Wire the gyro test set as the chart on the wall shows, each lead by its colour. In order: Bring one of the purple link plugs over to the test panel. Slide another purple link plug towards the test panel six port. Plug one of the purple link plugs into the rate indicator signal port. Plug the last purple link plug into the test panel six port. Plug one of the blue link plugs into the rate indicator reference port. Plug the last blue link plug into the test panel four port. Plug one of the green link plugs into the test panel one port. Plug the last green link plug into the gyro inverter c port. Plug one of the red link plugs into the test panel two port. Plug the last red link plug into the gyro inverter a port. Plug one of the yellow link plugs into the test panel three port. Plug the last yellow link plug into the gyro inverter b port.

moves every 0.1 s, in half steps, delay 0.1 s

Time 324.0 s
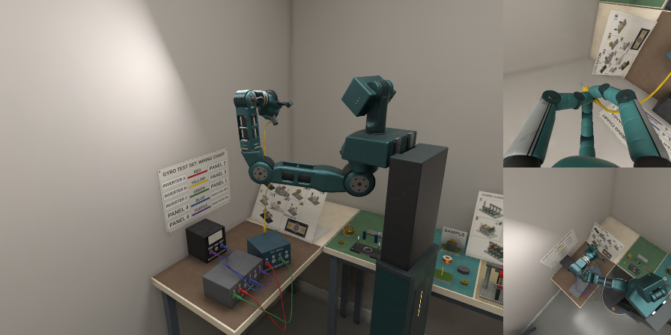C518 R527558576528564572429564470000t500501642i510506650m490506649e511597526

R503516495
R504516484
R506514472
R508510461
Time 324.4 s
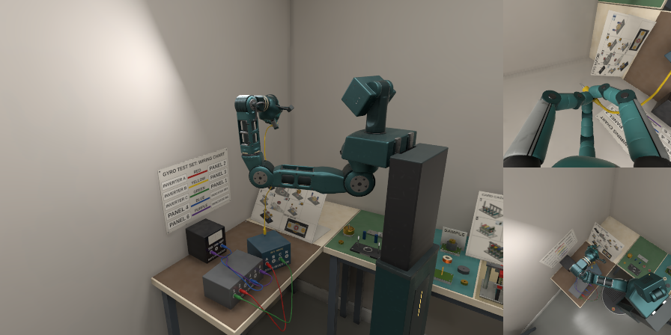C518 R528561574528564572429564470000t500501642i510506650m490506649e510601524

R510510453
R511514447
R512520441
R513526439501498503500
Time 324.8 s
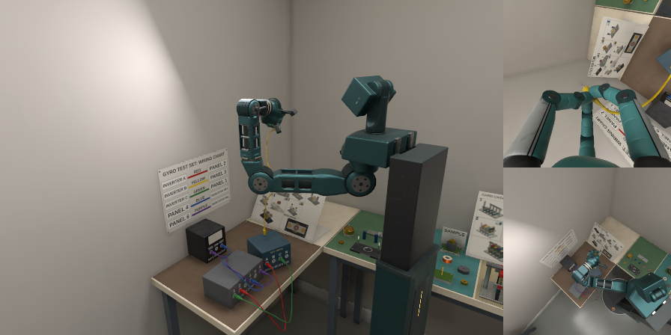C518 R530564562528564572429564470000t500501642i510506650m490506649e509604514

R515532444499488518500
R515538451500478534500
R516540459499472543500
R515538465499470547500
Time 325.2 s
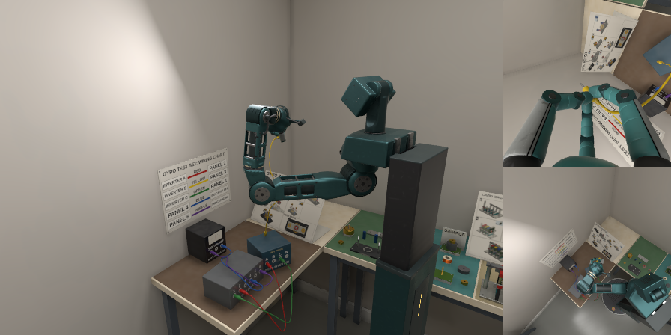C518 R532572551503567574422548460000t500501642i510506650m490506649e509608500

R513536468497472546500
R511536472495474547500
R509536475493476546500
R505536478495476543500
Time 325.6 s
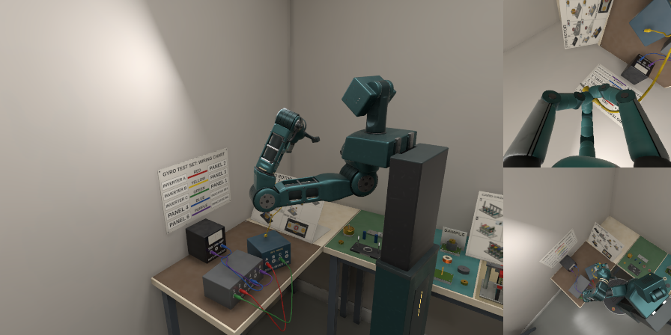C518 R533579545469564570420523445000t500501642i510506650m490506649e511606488

R490542481502478522500
R469550485513480498500
R450560486520480477500
R441568483525478463500
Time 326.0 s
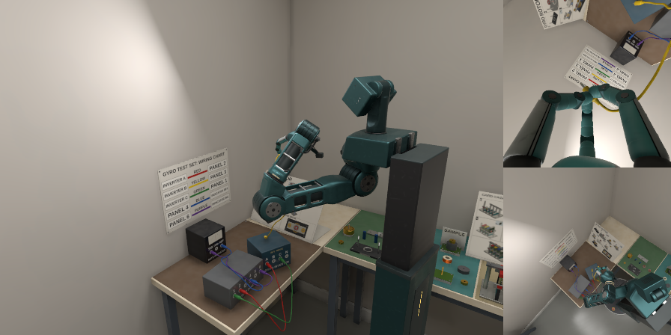C518 R528590541452557567430521432000t500501642i510506650m490506649e515620482

R442574477525476459500
R447576468524472461500
R451576460524466465500
R455578453522462469500
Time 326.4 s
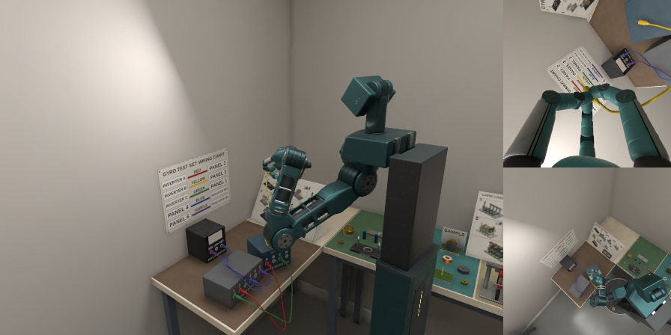C518 R517604536456558568451548427000t500501642i510506650m490506649e528648480

R458576447518462471500
R461574442517460473500
R466572438514458474500
R471570436513458477500
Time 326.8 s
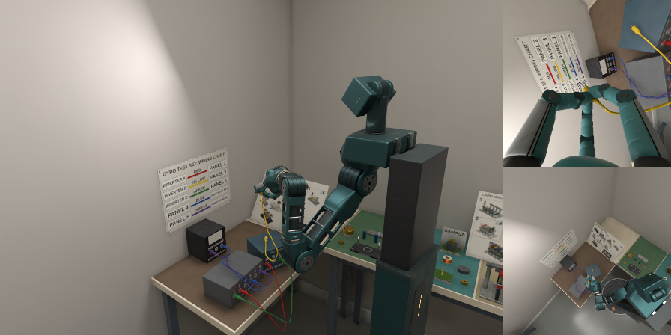C518 R507623523448559562489567427000t500501642i510506650m490506649e545665480

R475570434512458479500
R480572432509456480500
R485576432507456479500
R491578438507458479500
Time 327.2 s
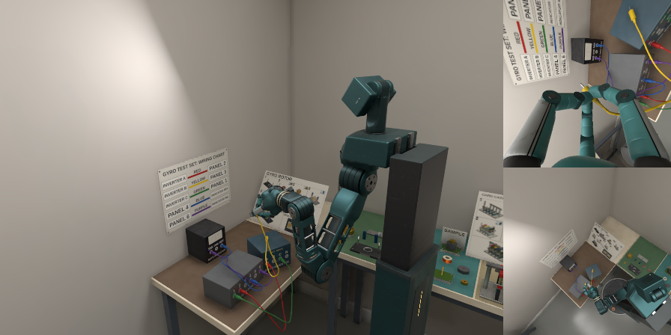C518 R502638508440564549523572434000t500501642i510506650m490506649e560676482

R499582444507460479500
R505586450506462476500
R512590461505466475500
R518590471505470475500
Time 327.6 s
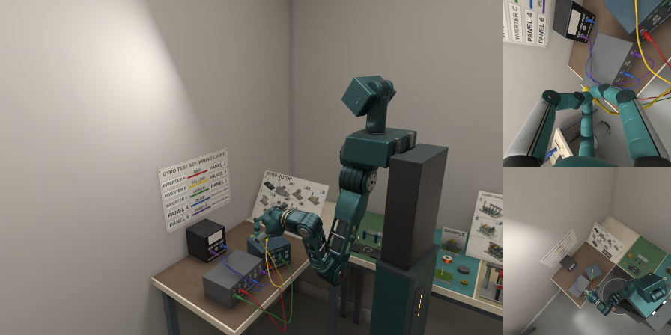C518 R502654498440570537548569446000t500501642i510506650m490506649e574683490

R510584478507480474500
R495570484508488477500
R485556485505494487500
R485542490
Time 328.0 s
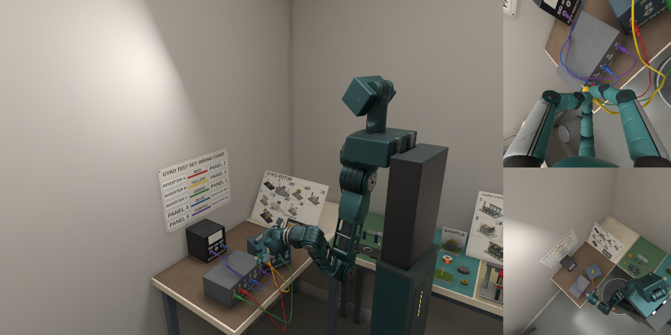C518 R503672493448578534566562457000t500501642i510506650m490506649e580685496

R491522495
hold
hold
hold
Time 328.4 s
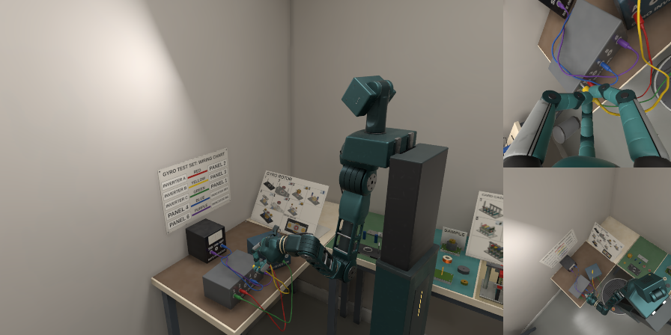C518 R502675492448578534566562458000t500501642i510506650m490506649e581685497

hold
R497506505501500498500
R496512511502500496500
R494520519507500495500
R493528526511500492500
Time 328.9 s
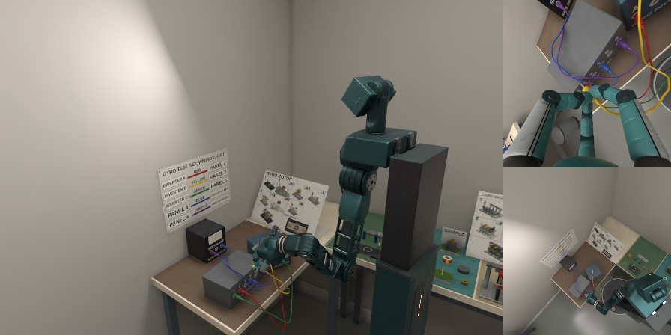C518 R501678494450579536567562459000t500501642i510506650m490506649e582686498

R493534526512500491500
R493536521511500492500
R496538516511500492500
R498540508511500492500
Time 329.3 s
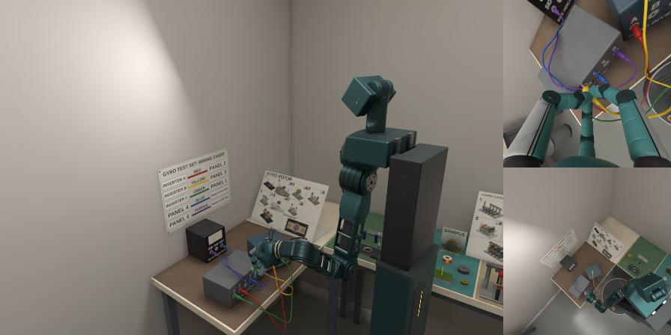C518 R500684499454579542571561463000t500501642i510506650m490506649e584686501

R496540503507500495500
R496540498506500497500
R497536494
R494532490500500500500
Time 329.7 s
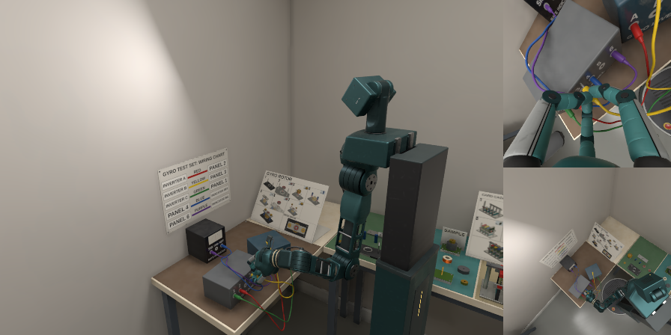C518 R499694499457578546573560467000t500501642i510506650m490506649e586686502

R492528489
R493526487
R493522487
R492518489
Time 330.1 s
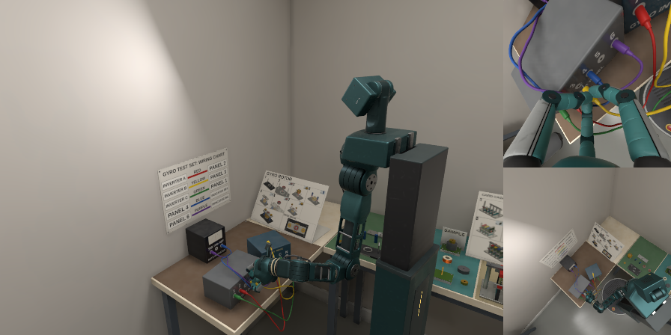C518 R498699497457578546573560467000t500501642i510506650m490506649e585686501

R493514492t500511492i466480469m533481470
R497510494
hold
Rm534481470
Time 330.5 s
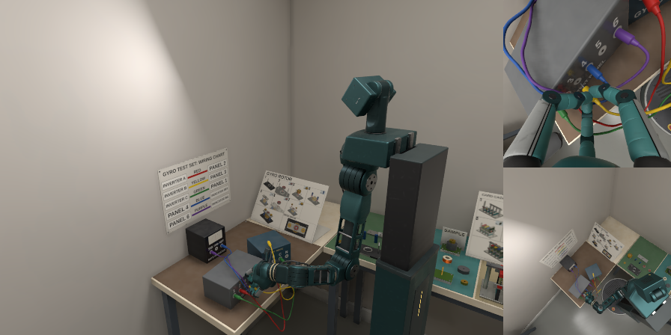C518 R497702495457578546573560467000t500501643i510506650m490506649e585686501

hold
hold
Rt500512492i465480468m534480469
hold
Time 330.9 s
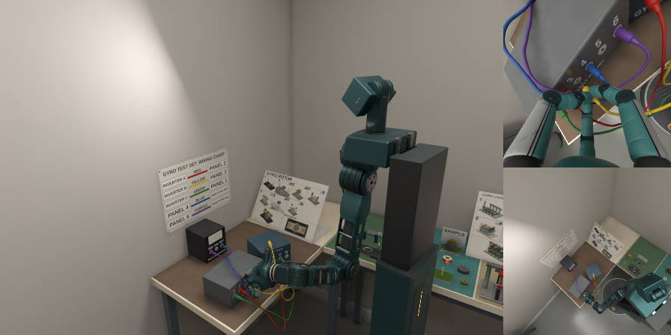C518 R497701495457578546573560467000t500501643i510506650m490506650e585686501

hold
Rt500513491m535480468
Ri464479467
Rt500513490
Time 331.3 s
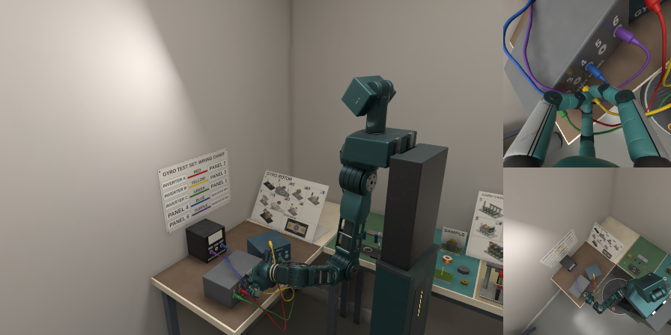C518 R497701495457578546573560467000t500502644i510506651m490506650e585686501

Rt500513490i464479466m535480467
hold
hold
R498498499502498501500
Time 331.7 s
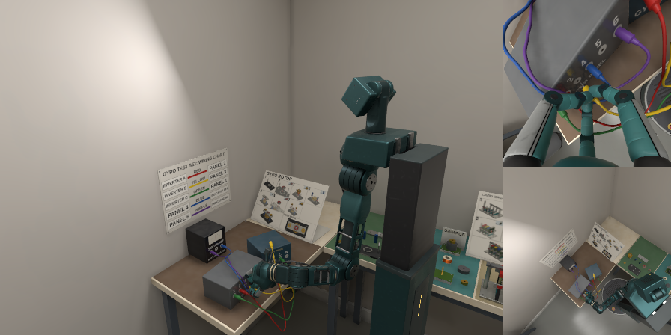C518 R497701495457578546573560467000t500502644i510506651m490506650e585686501

R496496500503496504500
hold
hold
hold
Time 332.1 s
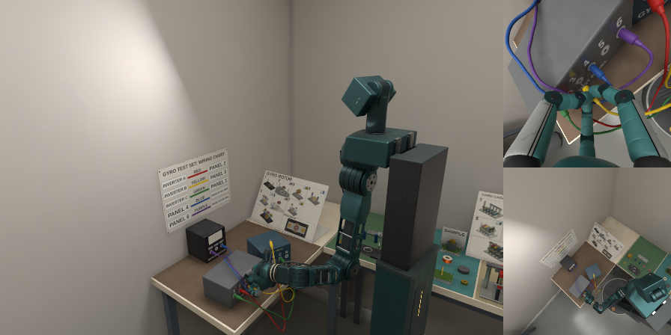C518 R496701495455577546572561469000t500502644i510506651m490506650e585686501

hold
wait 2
R501500503
R500500504500502500500
R498500504
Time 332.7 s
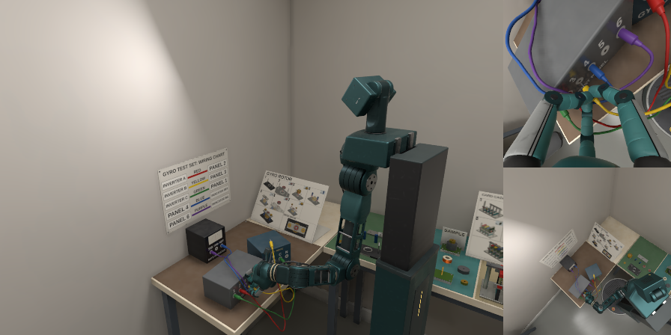C518 R496701496455577546572561468000t500502644i510506651m490506650e586686501

R496500503
R495500502
R494500503
R493498505
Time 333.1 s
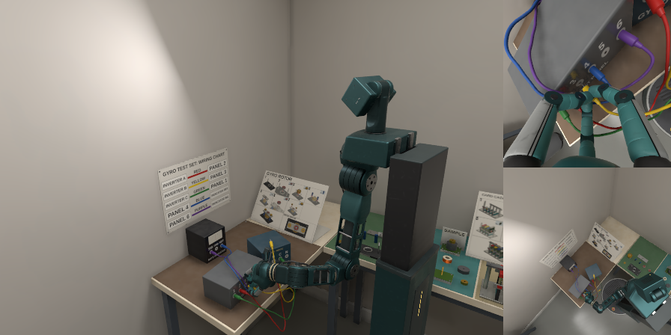C518 R495701496456577546572561468000t500502644i510506651m490506650e585686501

R493500505
R494500503
hold
hold
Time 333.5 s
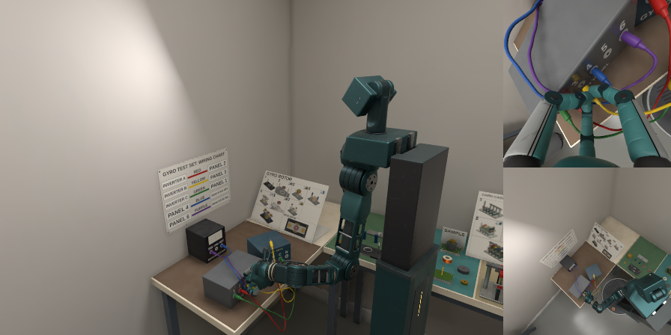C518 R495701497456577546572561468000t500502644i510506651m490506650e585686501

R492500507
R488500509
R488500509496500503500
R490500510492500507500
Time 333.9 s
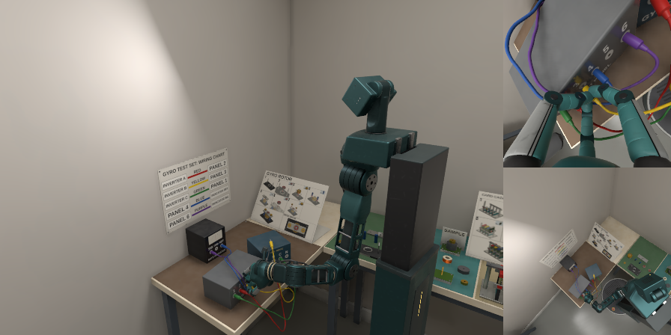C518 R494701497455577546572561467000t500502644i510506651m490506650e584686501

R490502510488500509500
R489502512487500511500
R489502512487500511500
R488502514486500513500
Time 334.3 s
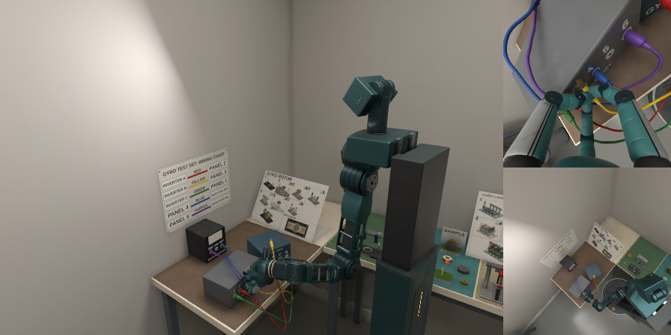C518 R494701498451578539569562462000t500502644i510506651m490506650e587687503

R489502512486500513500
R492502510487500511500
hold
R491502509
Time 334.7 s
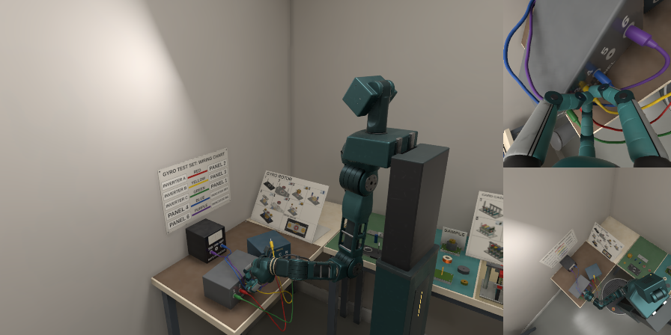C518 R493701499445578531564563456000t500502644i510506651m490506650e590687505

Rt500513490m536479467
hold
hold
Ri463479465m536479466
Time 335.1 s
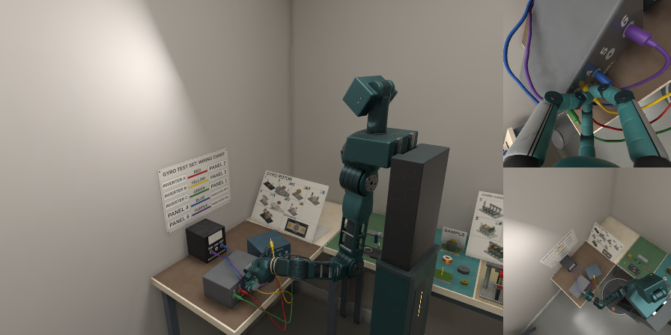C518 R493701499446578531564563456000t500502644i510506651m490506651e590687505

hold
R495502504
R501502498
R504502497t500509493i468481472m532482473
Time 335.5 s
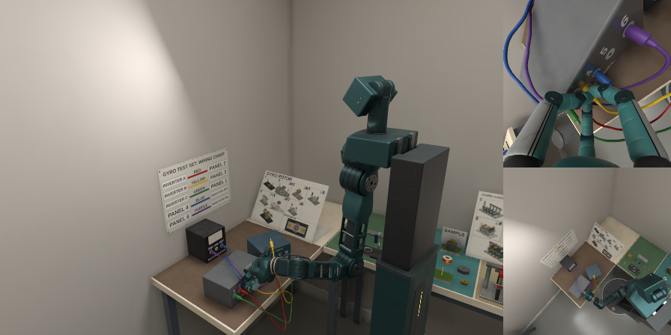C518 R493701499445577532564563456000t500502644i510506651m490506651e590687505

R503502499499500502500t500497501i483490488m517490489
Rt500485508i500500499m500500499
Rt500482509i504502502m495503502
Ri505503502
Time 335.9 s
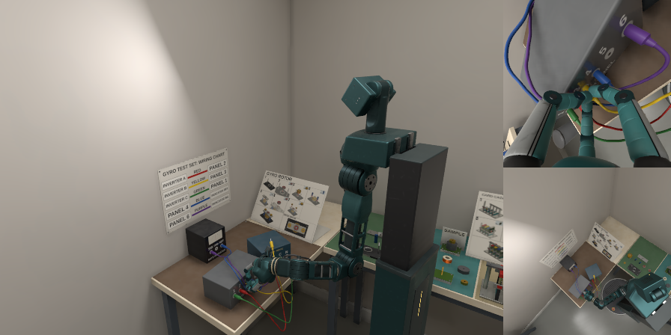C518 R493701498445577532563564456007t500490650i511506651m489506651e590687506

Rt500494503m495503502
R500498500t500493502i505503501m496503501
R501494498t500493502m497502501
R505488496t500491502i505503501m497502501
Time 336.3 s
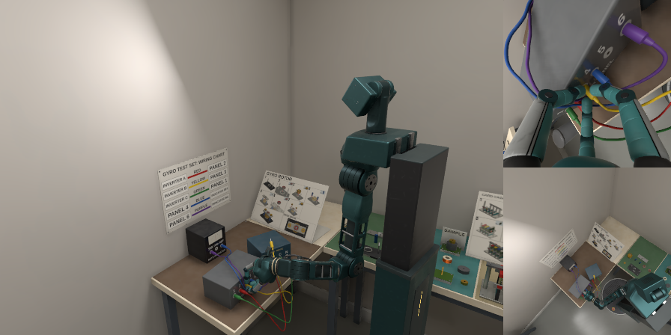C518 R494700498445577532564563456015t500486651i514508652m485509652e591687506

R508480493t500491502i505503501m497502501
R512474491t500491502i502501500m496502501
R515468490i500500499
R512476491t500501500i498499500m500500499
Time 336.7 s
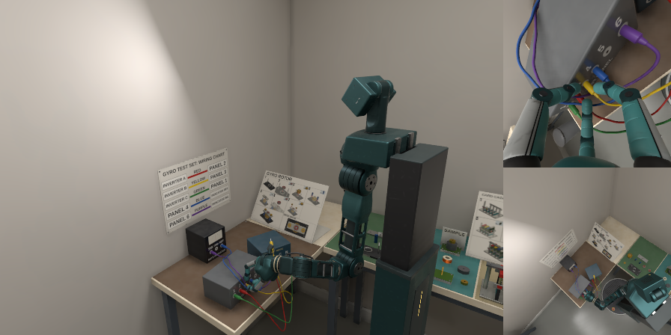C518 R497695496445577531564564456027t500476653i518510653m482511653e590687505

R505488496t500504499m502499499
Ri499499500
hold
Rt500499500i501501500m499500500
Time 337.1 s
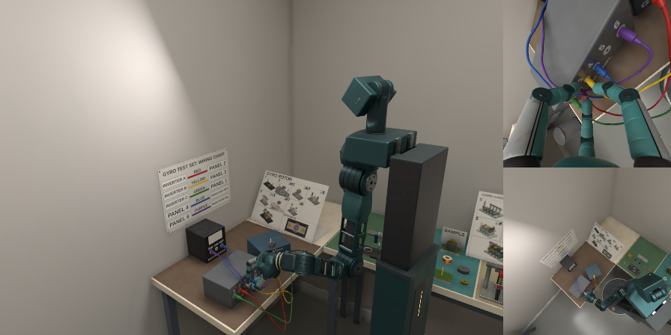C518 R497694496445577531564564456022t500480653i516509653m483510652e590687505

R505486498500502500500i502501500m498501500
R515464497502502501500
R525452500506508506500
R533454511513518509500
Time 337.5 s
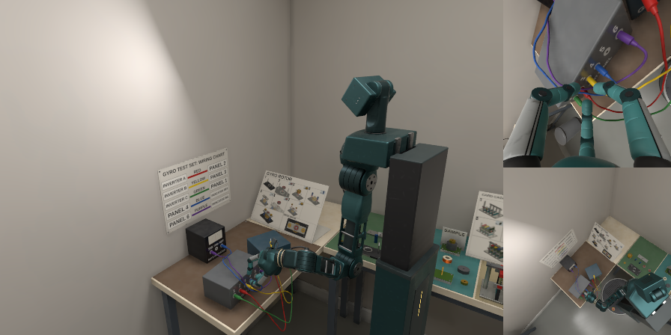C518 R500688496444576534561565456025t500479653i518510653m482511652e589687504

R534464521517524514500
R534472525519526515500
R532480529519526515500
R528484532521526516500
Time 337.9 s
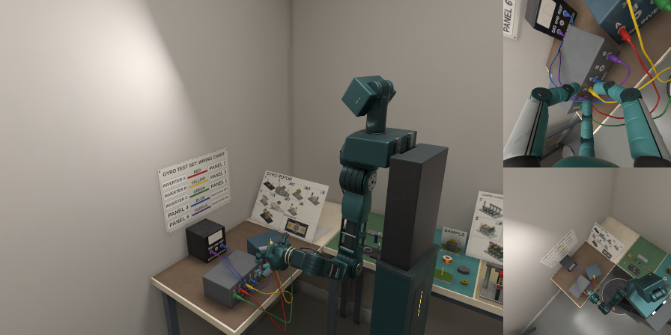C518 R507681501445564553546577455026t500479653i518510653m481511652e590687504

R525490534521528516500
R523494533521528516500
R520498534521528516500
R518500537521528516500
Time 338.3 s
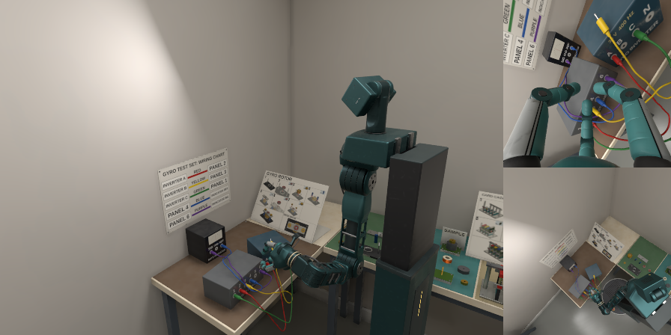C518 R513679510452545575524589462026t500479653i518510653m481511652e591687504

R516502541521528516500
R515502543521528516500
R516504545521528516500
R515506547519526515500
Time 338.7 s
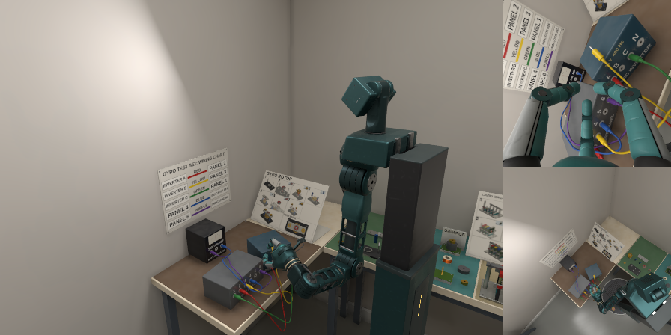C518 R517679520464528589506596473026t500479653i518510653m481511652e590687505

R516508550517524511500
R513508551513520509500
R513506543510514508500
R511504534
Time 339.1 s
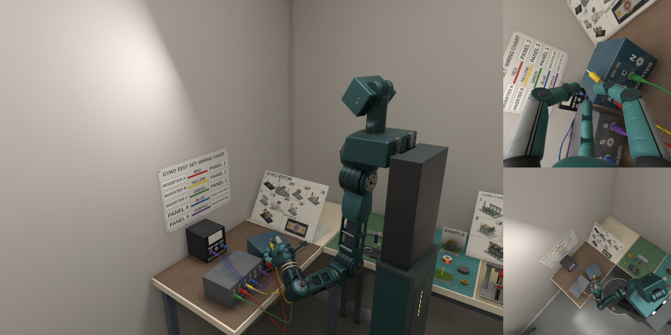C518 R520680529474518595497598481026t500479653i518510653m481511652e591687506

R507502520
R502500508500500500500
hold
hold
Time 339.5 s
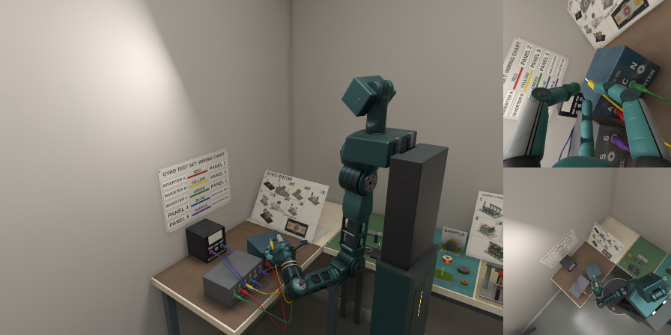C518 R521680531474517595497598481026t500479653i518510653m481511652e592687507

R500504509502498501500m501500500
R501508519503498504500
R502510522504496505500
R500508521504496505500
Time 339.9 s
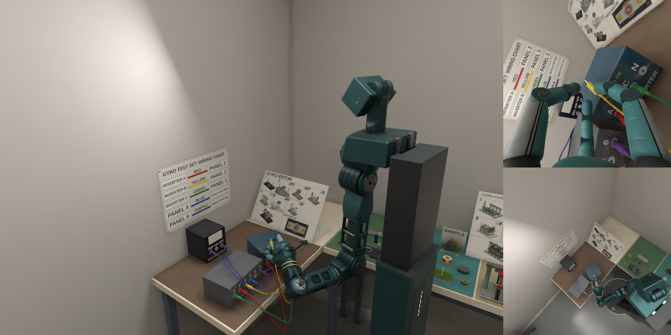C518 R521681534472515595495598483025t500479653i518510653m482510652e594687508

R497508519
R495508518
R495508513
R497506510t500501500i499500500
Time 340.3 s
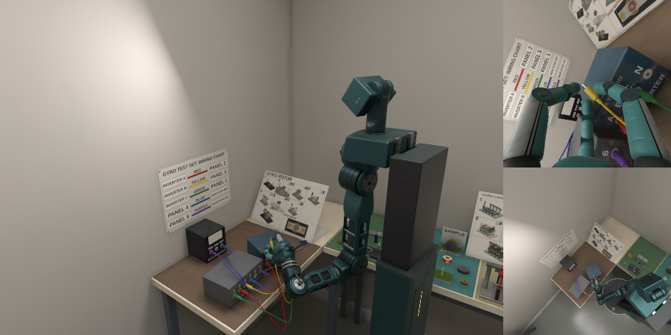C518 R520683538471514595494599484025t500479653i518510653m482510652e595687508

R497504505t500505498i495497498m505497498
R498504504t500502500i499499500m501499500
hold
hold
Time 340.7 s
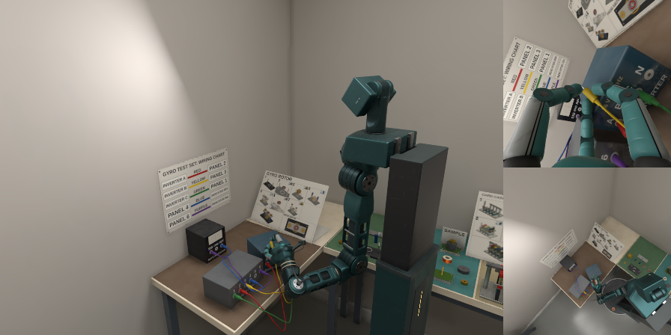C518 R520684539471513595494599484020t500481652i516509652m484509652e595687508

Rt500502500i499499501m501500501
Rt500504498i496498498m504498498
Rt500512495i486492493m513492493
R500500500t500518491i478487486m522487486
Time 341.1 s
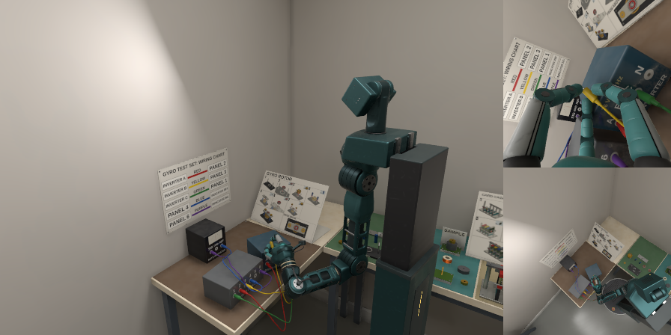C518 R520684539471514595494599484012t500486651i512507651m487507651e595687508

Rt500516491i479488486m521488486
Rt500517489i470483476m530483476
Rt500516489i465480468m535480468
Rt500513491i466481468
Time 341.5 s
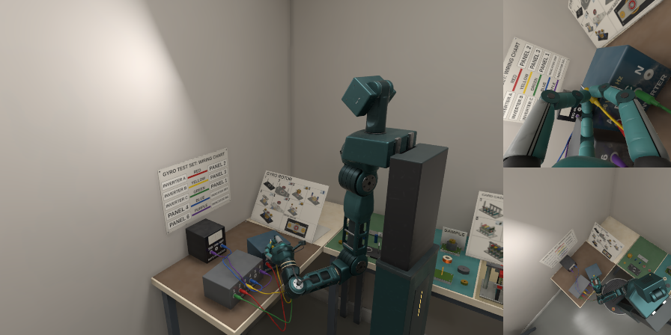C518 R520684539471514595494599484001t500499644i510506650m488507650e595687508

Rt500509494i467482469m535481469
Rt500506497i470484474m531483474
Rt500504498i471485475m530484475
R501498498t500503498i471486476m530485476
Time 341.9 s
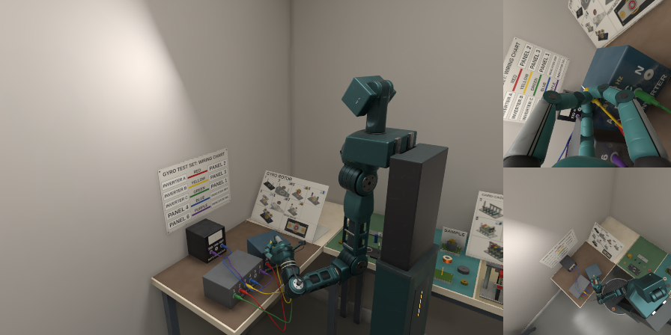C518 R520684539471514595494599484000t500501644i510506650m490506650e595687508

R503494495t500502499i472487477m529486477
R505488491t500501500i473488479m528487479
R504486489t500509494i469485474m531485474
R505484487t500512491i466483469m534483470
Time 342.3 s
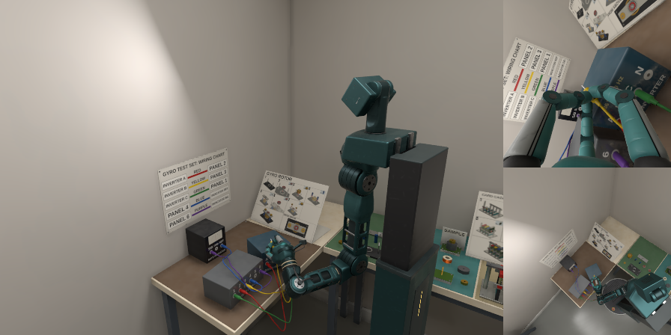C518 R520682537471514595494599484000t500500644i510506650m490506650e595687508

R505484487i466483468m534483468
Ri465483468m535483469
Ri465483468m535483468
R500500500i465483467m535483468
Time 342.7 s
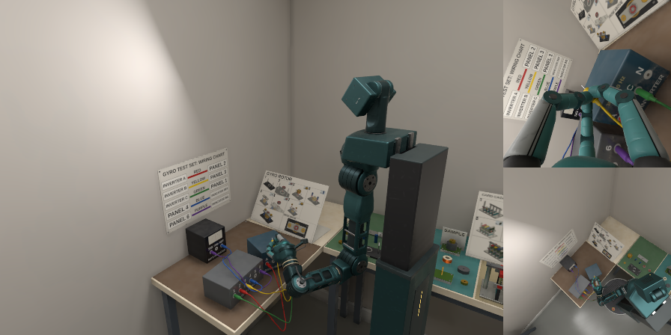C518 R521680535471514595494599484000t500501643i510506650m490506650e595687508

Ri465483467m535483468
Ri465483467m535483468
Ri465483467m535483468
R501500498i465483467m535483468
R508498486490498492500i465483467m535483468
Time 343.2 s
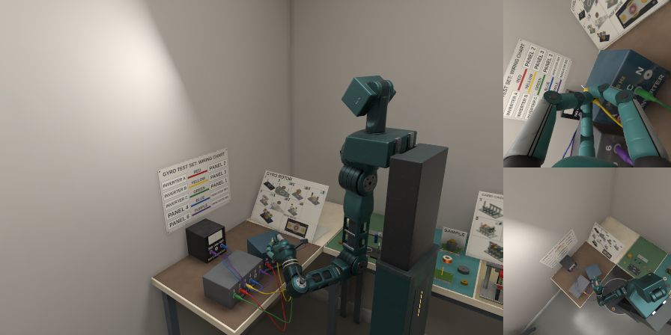C518 R521680535471514595495599484000t500501643i510506650m490506650e595687508

R516498475479494484500i465483468m535483469
R520506468468490475500i465483468m535483469
R518514471463490468500i465483467m535483468
R511524483459490466500i465483467m535483468
